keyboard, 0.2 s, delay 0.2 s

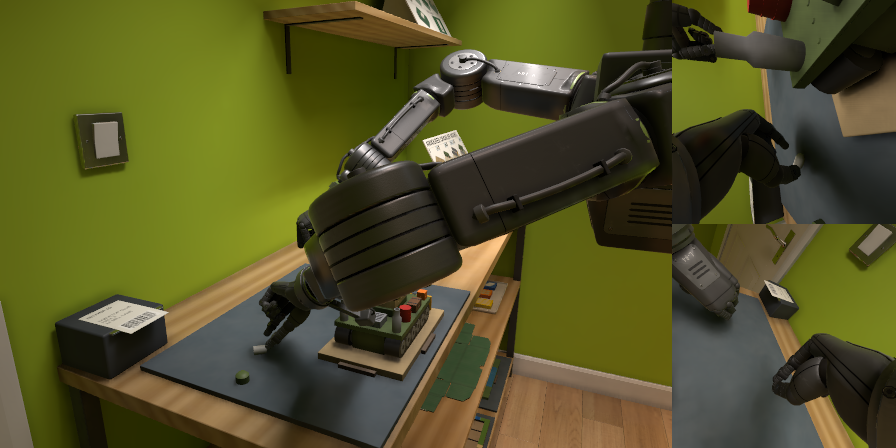R -49 302 850, -8 100 -2, -98 -8 -20, 0, tips 12 31 103, 16 40 104, 5 37 58, -8 34 51, -18 34 46. L -111 373 677, -63 77 -14, 22 0 -98, 15, tips 12 -20 105, 13 -59 106, 5 -36 62, -9 -34 55, -18 -33 50. Base. Camera 411, 0 27 96, 100 2 0

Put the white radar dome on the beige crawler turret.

L> a4 f4 s1 x1
